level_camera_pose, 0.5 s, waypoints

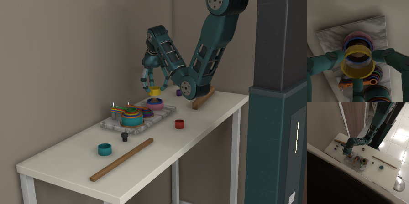R -11 479 1651, 0 100 0, 26 0 -97, 50, tips 0 -33 152, 29 17 152, -29 17 152. Base. Camera 590, -1 31 95, 100 3 0
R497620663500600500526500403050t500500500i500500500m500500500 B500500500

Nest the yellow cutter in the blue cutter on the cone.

R497628663500600500526500403036t500507498i489494497m510493497
